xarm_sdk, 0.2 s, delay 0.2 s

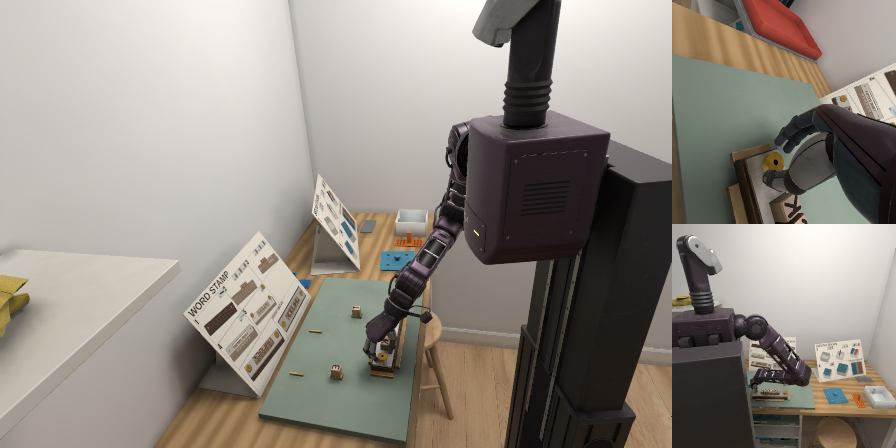R 293 -119 78, 0 -1 -100, 91 41 0, 29, tips 13 18 105, 20 60 105, 5 60 105, -8 35 51, -18 34 46. Base. Camera 324 617 835, 6 -89 -45, -99 -1 -11
arm.set_servo_cartesian([292.9, -118.5, 78.2, -179.9, 0.7, 113.9])
arm.set_gripper_position(310)
arm.move_thumb(13.5, 18.1, 104.7)
arm.move_index(20.4, 60.0, 105.2)
arm.move_middle(5.2, 60.1, 104.9)
arm.move_ring(-8.2, 34.8, 50.5)
arm.move_little(-18.3, 33.8, 46.3)
base.move(0.0, 0.0, 0.0)

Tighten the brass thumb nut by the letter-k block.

arm.set_servo_cartesian([292.1, -120.5, 78.0, -180.0, -0.1, 157.8])
arm.move_thumb(12.8, 18.3, 104.7)
arm.move_index(20.4, 60.2, 105.7)
arm.move_middle(5.2, 60.2, 104.9)
arm.move_ring(-8.2, 33.8, 55.0)
arm.move_little(-18.1, 33.6, 47.9)
base.move(-0.1, 0.0, 0.0)
